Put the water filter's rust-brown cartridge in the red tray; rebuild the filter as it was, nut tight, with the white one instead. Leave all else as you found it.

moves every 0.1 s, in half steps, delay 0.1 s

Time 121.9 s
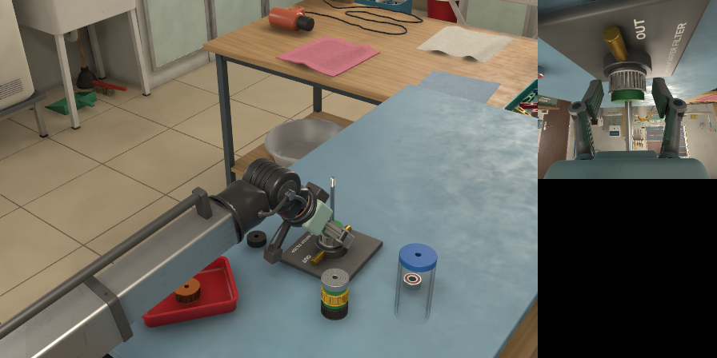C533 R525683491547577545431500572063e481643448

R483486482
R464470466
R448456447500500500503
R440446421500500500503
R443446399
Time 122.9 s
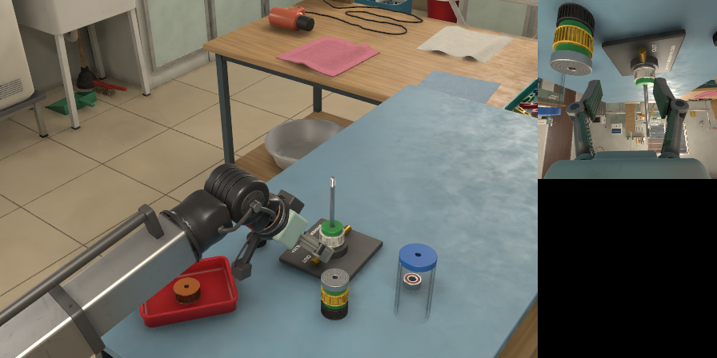C533 R513671465547576544431500573066e468633423

R504498396500504500500
R509514432
R512524465
R511522487
hold
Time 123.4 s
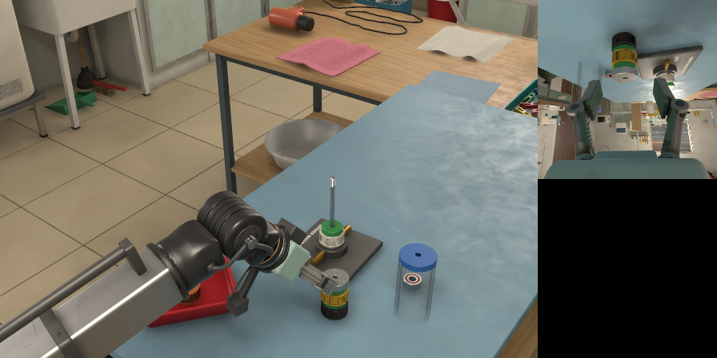C533 R513670446548576544433500574066e466633407

R503504501
hold
hold
hold
R503510505
R508522509
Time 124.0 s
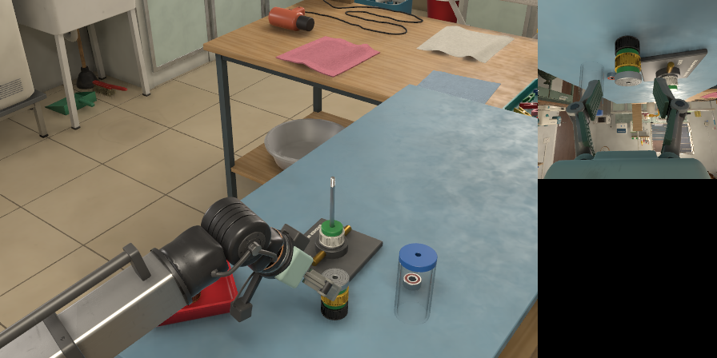C533 R514672446548576543433500574066e467634407

R516540516
R525556523
R530568527
R531572528
R530570527
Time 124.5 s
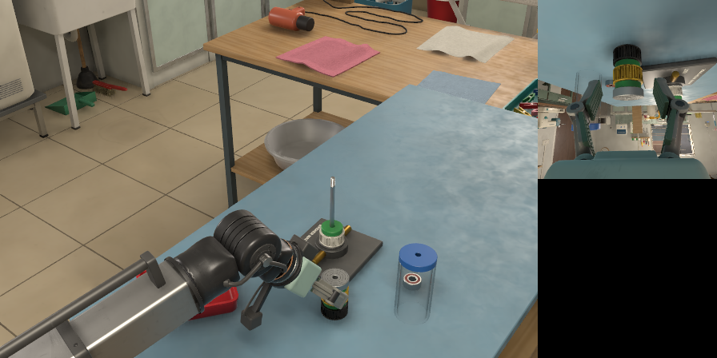C533 R518681449548576543433500574066e470640409

R527564526
R521552520
R516538516
R510524508
hold
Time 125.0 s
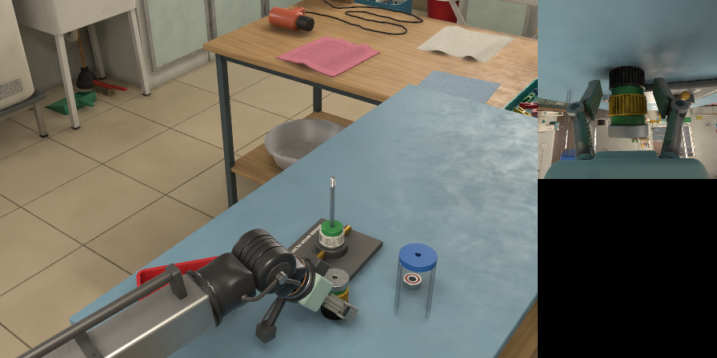C533 R522691453548576543433500574066e475650414

hold
R500502500500500500470
R500500500
hold
hold
